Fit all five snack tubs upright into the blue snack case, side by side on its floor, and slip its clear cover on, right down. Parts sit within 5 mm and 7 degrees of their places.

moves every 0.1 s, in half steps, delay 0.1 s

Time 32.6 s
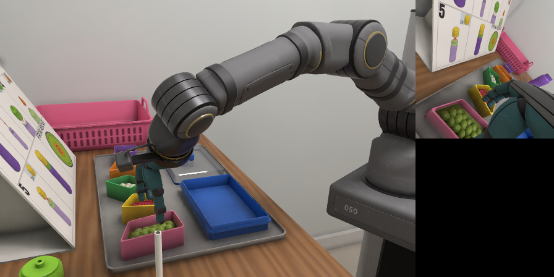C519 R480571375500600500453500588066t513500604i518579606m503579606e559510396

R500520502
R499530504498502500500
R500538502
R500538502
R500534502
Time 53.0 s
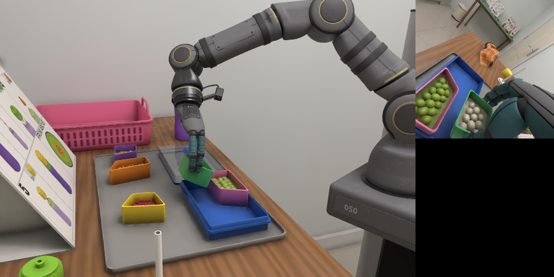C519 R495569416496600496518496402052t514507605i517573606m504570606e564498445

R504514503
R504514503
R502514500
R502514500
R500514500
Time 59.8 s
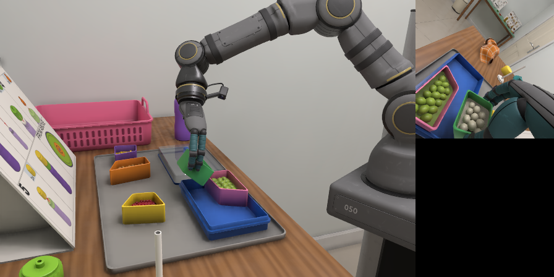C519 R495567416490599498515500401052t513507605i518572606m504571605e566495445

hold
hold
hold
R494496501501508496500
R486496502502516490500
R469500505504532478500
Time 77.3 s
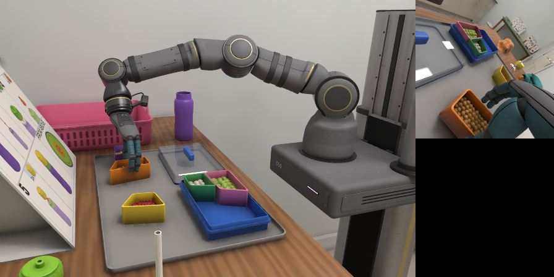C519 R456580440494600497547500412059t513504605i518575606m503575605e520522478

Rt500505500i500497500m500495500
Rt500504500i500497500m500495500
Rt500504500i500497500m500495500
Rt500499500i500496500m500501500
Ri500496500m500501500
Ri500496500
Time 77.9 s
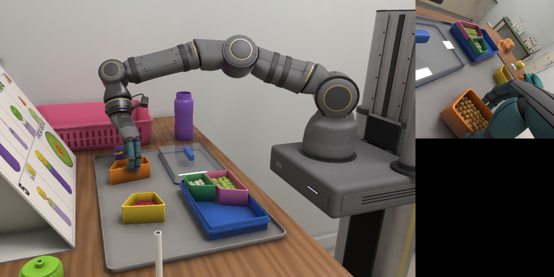C519 R456581440494600497547500412048t513509605i518569606m503569605e520522478

Rt500501500i500499500m500499500
Rt500506500i500498500m500498500
Rt500511499i500495499m500496499
R500498500t501512499i500494499
R500490500
R500480500t501512499i499492499m500495500
R500464500
R500452500
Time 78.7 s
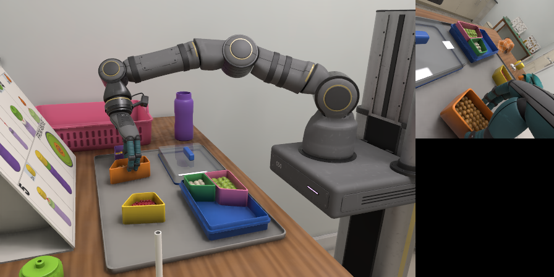C519 R456580440494600497547500412045t513510605i518567605m503568605e520522478

R500442500
R502442500498502500500
R509452493498508500500
R523466484500520500500
R549478464500538500500
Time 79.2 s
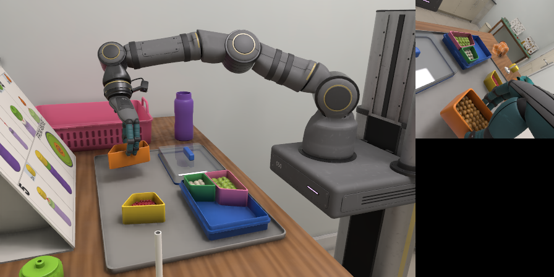C519 R457570440494600497546500411045t513510605i517567605m503568606e521519478

R572484448500554500500
R592488437500568500500
R601494430500576500500
R606496429500580498500
R606500427500580498500
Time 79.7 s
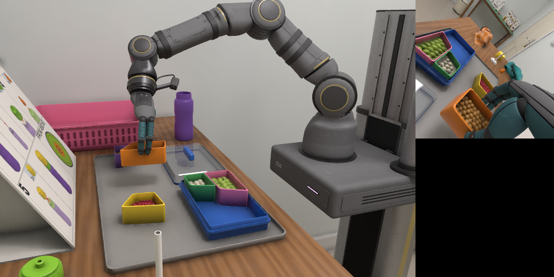C519 R470566430493600499512500401045t513510605i517567605m503568606e537496482

R606500429500580498500
R606502429500580500500
R601502432500576500500
R594504439500572500500
R583502443500566500500t499512499m500496499
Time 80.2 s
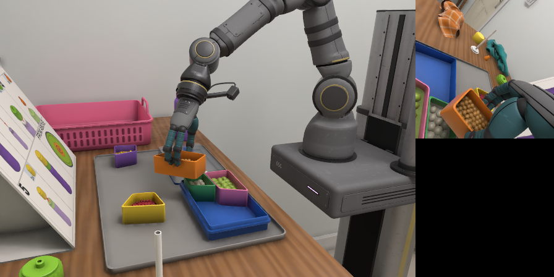C519 R491566415494600503457500410045t513510605i517567605m503568606e562481472

R574500448498558500500
R565500451498552500500
R561500454498548500500
R563502452498550500500
R565502451500554500500
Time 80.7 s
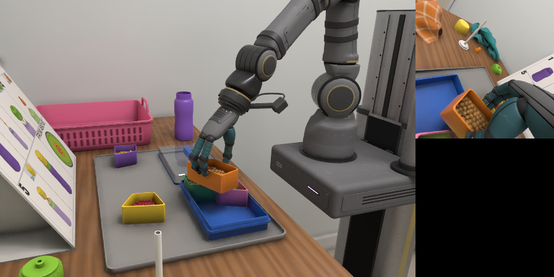C519 R507567405496600506425501434045t512510605i517567605m503568605e576478466

R559504455500550502500
R543504465498542502500
R524504478498528502500
R512502488
Rt501512499
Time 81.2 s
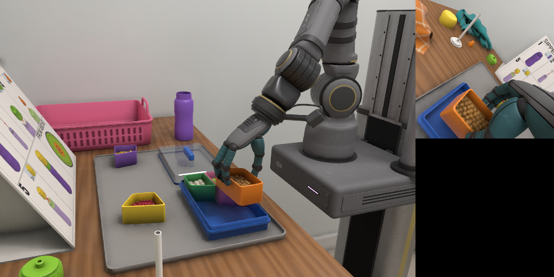C519 R518568397498600507408500460045t512510605i517567605m503568605e575479464

hold
hold
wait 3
R495500503
hold
hold
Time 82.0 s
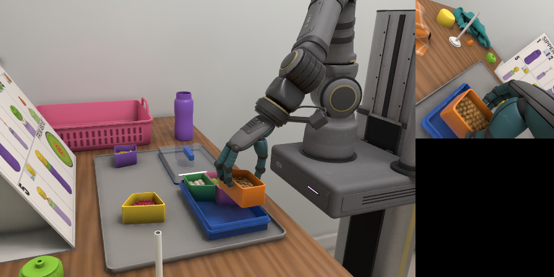C519 R519568396498600506407500462045t512510605i517567605m503568605e574479464

hold
hold
R500500500502500502500
R500504498504502503500
R500510498
R498512498
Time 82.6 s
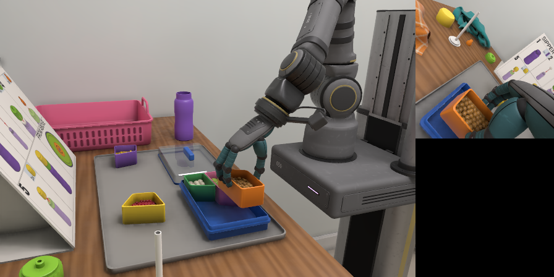C519 R518568396497600507407500463045t512510605i517567605m503568605e573479464

R498514500t502512499m500495499
R498514502
R497514504
R497514504
R499514504
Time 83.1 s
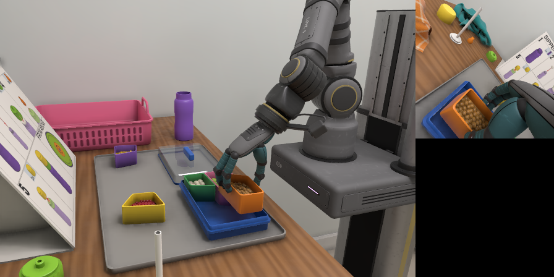C519 R518571396497600508407500463045t513510605i517567605m503568605e570480463

R500514502
R500516502
R502514502
R502514502
R504514501
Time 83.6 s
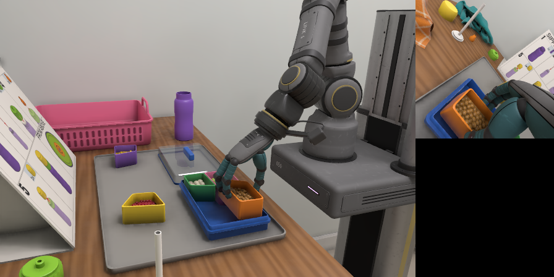C519 R518574396497600508407500463045t513510605i517567605m503568605e567480463

R504514501t500512498i501493499
R504514501
R504512501
R504512503
R504514503
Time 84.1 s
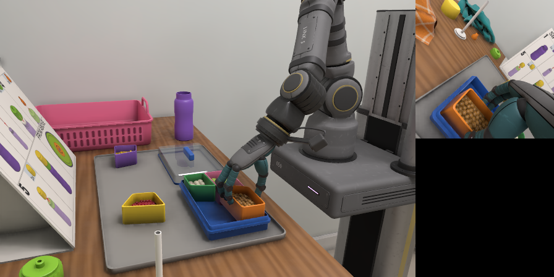C519 R519577396497600508407500463045t513510604i518567605m503568605e565481462

R502514502
hold
hold
hold
hold
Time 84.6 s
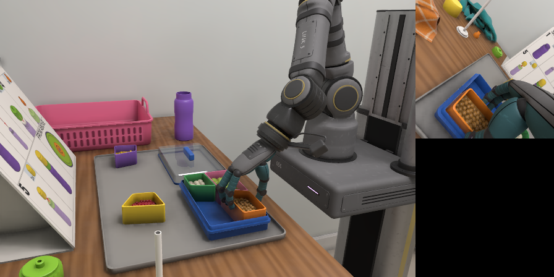C519 R520580396497600508407500463045t513510604i518567605m503568605e563481461

Rt500506500i500496500m500497500
Rt500501500i500499500m500499500
Rt500499500i500501500m500501500
Rt500499500i500502500m500502500
Rt500498500i500502500m500502500
Rt500497500i500503500m500503500
Rt500496500i500504500m500504500
Rt500498500m500503500
hold
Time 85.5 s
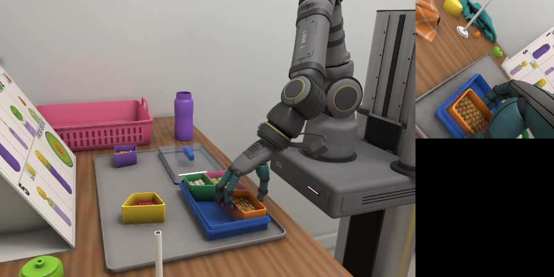C519 R520580396497600508407500463054t513506604i519572605m503572605e564481461

Ri499501500
R498498500t500498500i499502500m500502500
R498492500
R500482502
R500468502
R495462507500502500500t500496500i500505500m500504500
R483464515500508500500t500495500m501505500
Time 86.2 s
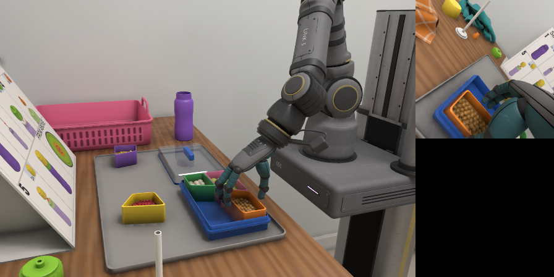C519 R520577396497600508407500463058t513504604i518575605m503575605e566481462

R462470534498522498500
R435476560498540498500i500502500
R411480580496554499500m500501500
R398484594496562499500
R393488599496564499500
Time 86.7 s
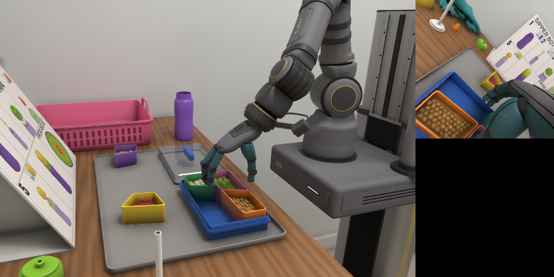C519 R511571404499600507402500480068t513499604i518580605m504580605e570479464

R391492601498566500500e449512515
R391496601498566502500e438516518
R393498599498566502500
R393498599497566504500
R393500599497566504500
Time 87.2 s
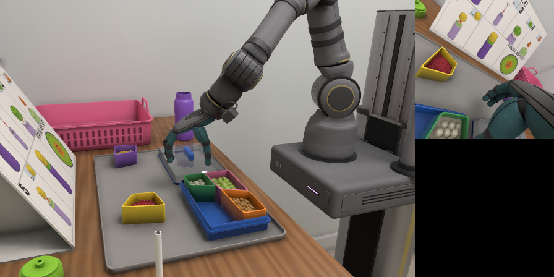C519 R490570424502600505403501525069t513499604i518580605m504580605e560482467

R393502601497566504500
R393502601498566502500
R393502601497566504500
R393502599499566504500
R398502596499564504500e421562509
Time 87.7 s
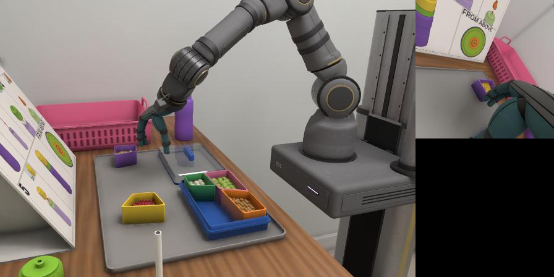C519 R468570443502600501425501566069t513499604i518580605m504580605e546489469

R403504589499560504500
R419506577499550504500
R439508558499538504500
R461506538500524502500
hold
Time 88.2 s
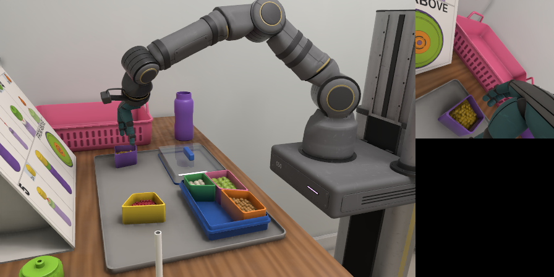C519 R450571460501600500456500590069t513499604i518580605m504580605e532501470

hold
hold
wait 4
R502500500
hold
hold
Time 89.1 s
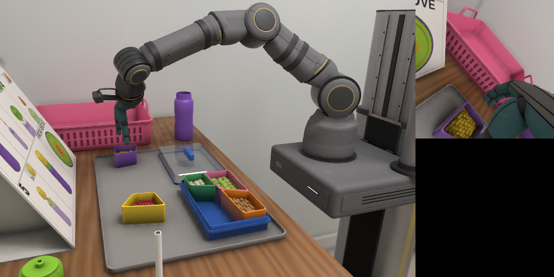C519 R448571463500600500461500592069t513499604i518580605m504580605e530503470

hold
R500508500
R500518500
R500530502
R500536502502500502500
R500538502
